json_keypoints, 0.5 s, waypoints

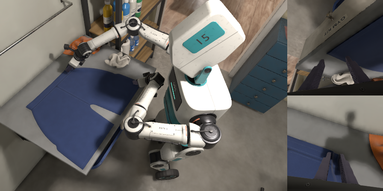R 709 -372 190, 50 -19 -85, -37 -93 -1, 26. L 261 -246 214, 22 -58 -79, 93 37 0, 65. Base. Camera 436 504 1201, -16 -53 -83, -99 11 12
{"right": {"points": [649.8, -348.5, 291.6, 717.8, -350.2, 190.1, 700.6, -393.2, 189.8]}, "left": {"points": [234.5, -176.7, 308.1, 300.9, -230.2, 213.5, 221.7, -261.3, 213.9]}, "base": [0.0, 0.0, 0.000]}

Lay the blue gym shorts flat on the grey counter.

{"right": {"points": [652.8, -341.4, 286.9, 717.2, -350.9, 185.0, 705.9, -379.1, 185.0]}, "left": {"points": [235.3, -177.0, 307.8, 301.5, -230.5, 213.2, 222.4, -261.6, 213.6]}, "base": [-0.1, 0.0, 0.000]}
